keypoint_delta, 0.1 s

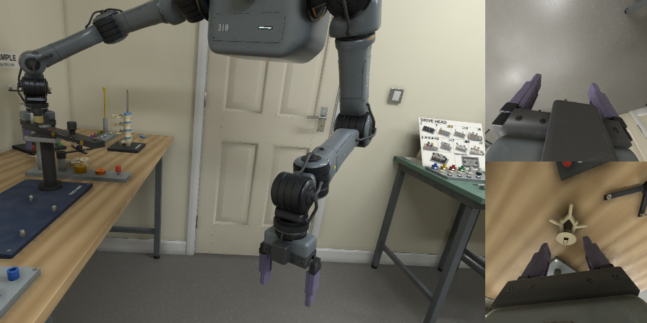R -711 322 1017, 0 100 0, 55 0 84, 64. L 137 410 491, 9 99 -6, -79 11 61, 94. Base. Camera 1213, 3 29 96, 99 -11 0

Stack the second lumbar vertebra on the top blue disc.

R500504500481499517519499483 B500500500
